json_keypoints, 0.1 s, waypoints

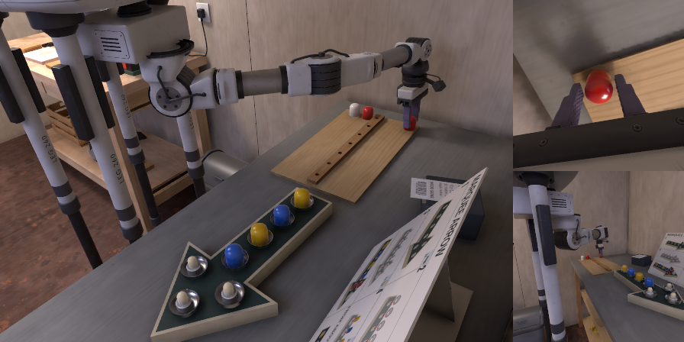R 749 490 36, 8 -2 -100, -29 -96 -1, 45. Base. Camera 831 -654 597, -42 72 -56, 89 46 -7
{"arm": {"points": [739.0, 492.1, 155.9, 758.2, 520.9, 36.6, 739.7, 459.2, 36.1]}, "base": [0.0, 0.0, 0.000]}

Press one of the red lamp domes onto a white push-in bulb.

{"arm": {"points": [739.0, 492.1, 156.1, 751.8, 499.8, 36.6, 746.1, 480.5, 36.4]}, "base": [0.7, 0.3, 0.001]}
